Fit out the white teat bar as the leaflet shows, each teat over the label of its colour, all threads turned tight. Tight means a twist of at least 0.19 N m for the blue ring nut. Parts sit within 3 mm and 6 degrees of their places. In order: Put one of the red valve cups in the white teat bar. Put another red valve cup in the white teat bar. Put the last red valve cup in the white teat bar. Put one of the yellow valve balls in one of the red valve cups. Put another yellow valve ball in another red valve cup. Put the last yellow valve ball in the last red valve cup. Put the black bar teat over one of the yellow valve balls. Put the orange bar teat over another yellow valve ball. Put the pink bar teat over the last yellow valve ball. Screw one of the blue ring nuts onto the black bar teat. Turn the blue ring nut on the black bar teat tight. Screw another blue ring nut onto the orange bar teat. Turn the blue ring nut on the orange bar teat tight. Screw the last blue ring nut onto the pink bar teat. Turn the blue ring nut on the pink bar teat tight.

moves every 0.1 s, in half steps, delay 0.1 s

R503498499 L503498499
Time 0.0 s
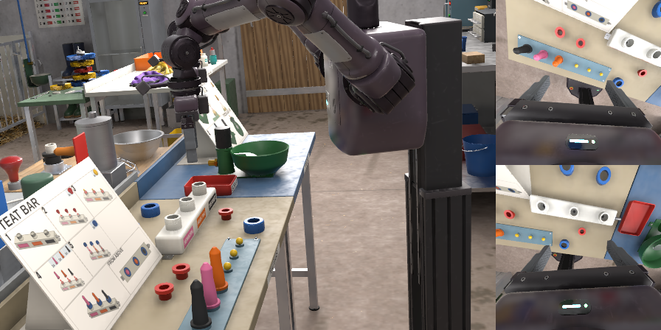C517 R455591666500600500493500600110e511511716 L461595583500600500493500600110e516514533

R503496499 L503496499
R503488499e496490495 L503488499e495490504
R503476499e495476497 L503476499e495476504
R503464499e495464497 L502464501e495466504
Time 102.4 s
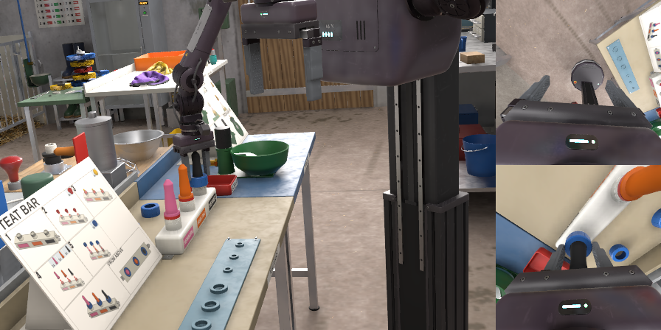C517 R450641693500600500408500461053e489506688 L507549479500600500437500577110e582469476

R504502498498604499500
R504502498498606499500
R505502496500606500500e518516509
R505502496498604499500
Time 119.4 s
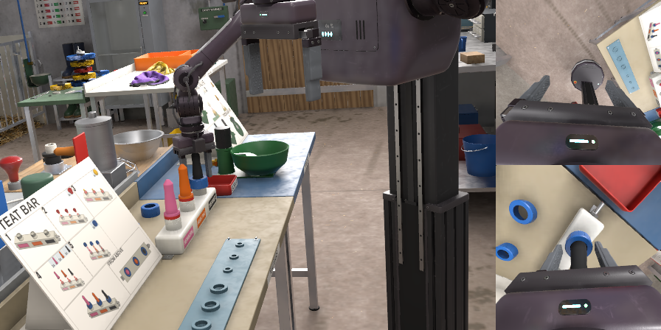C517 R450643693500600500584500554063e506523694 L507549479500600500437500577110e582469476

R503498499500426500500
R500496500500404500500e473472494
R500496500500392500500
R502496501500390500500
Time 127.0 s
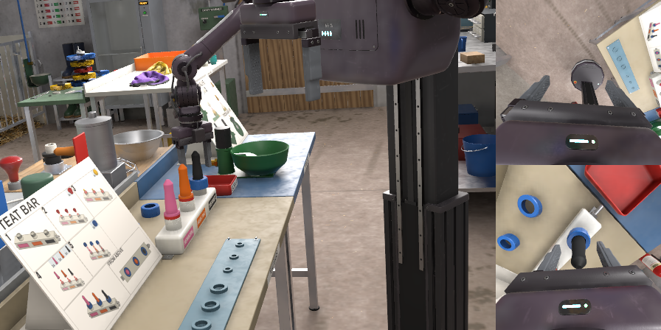C517 R449630694500600500581500558070e512517695 L507549479500600500437500577110e582469476

R482416498500432500500e498460499
R459464497500408500500e457474493
R443510496498396499500e425490487
R441534495500392500500e418494483
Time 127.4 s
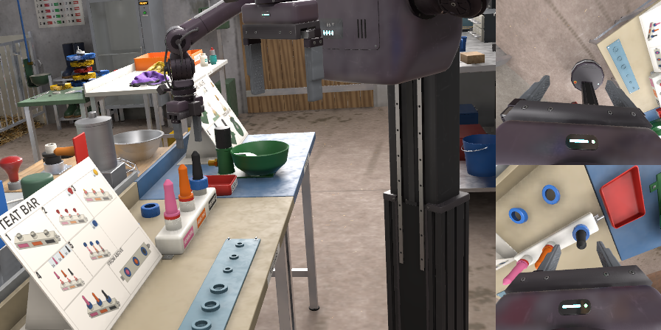C517 R443617693500600500539500592070e505511694 L508549479500600500437500577110e581469476

R450540496500392500500e425498480
R457540496500392500500e427504477
R462538497502392501500e433506475
R459536497501392503500e432514468
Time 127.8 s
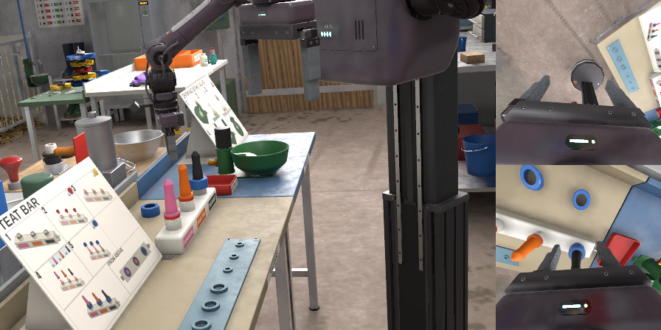C517 R431627692501600500459501591070e489511689 L507549479500600500437500577110e582468476

R456540498502392501500
R453542496500392500500
R450544496500392500500
R452550497501396503500
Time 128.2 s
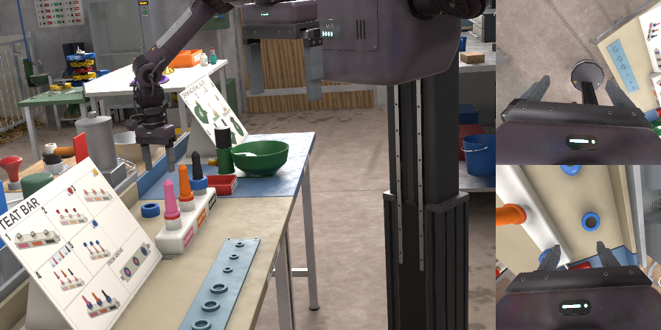C517 R421636692501600500405501531070e474517681 L507549479500600500437500577110e582469476

R459552497501406503500
R477544499500434500500
R491532499500462500500
R500520500501484503500
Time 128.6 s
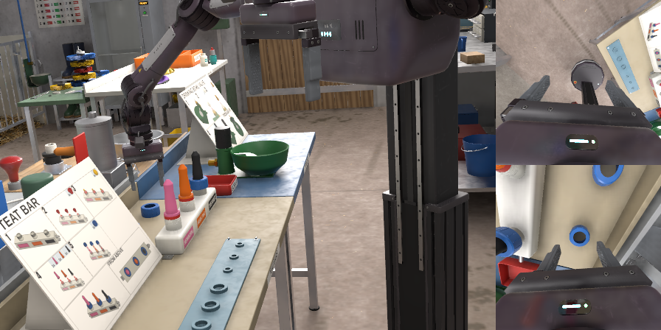C517 R413647691501600500404501471070e466525673 L507549479500600500437500577110e582469476

R503510499501496503500
R503504499
hold
hold
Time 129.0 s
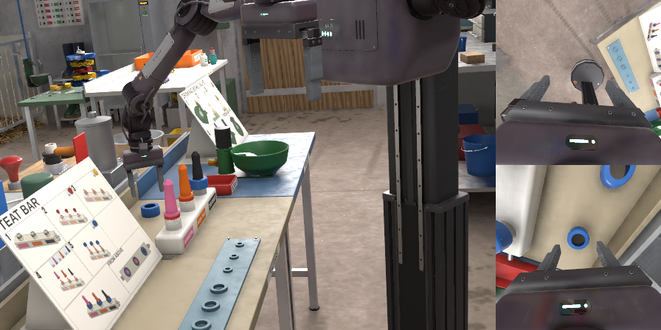C517 R412650691500600500406500467070e465526672 L507549479500600500437500577110e582469476

hold
R503510499
R503526502
R503538502
